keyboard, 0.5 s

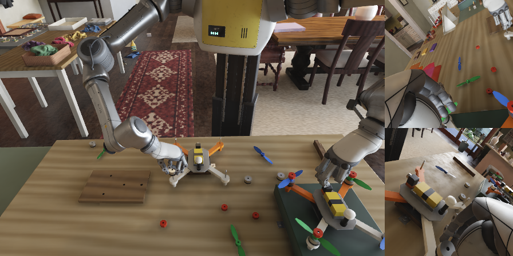R -90 625 592, -1 100 1, 99 0 14, 19, tips 15 31 134, 26 66 136, 6 66 135, -11 46 60. L 360 493 431, 0 100 -1, 88 1 47, 31, tips 15 -27 134, 25 -74 135, 7 -74 135, -11 -44 71. Base. Camera 1532, -2 59 80, 100 3 0

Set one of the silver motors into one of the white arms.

R> f21 x15
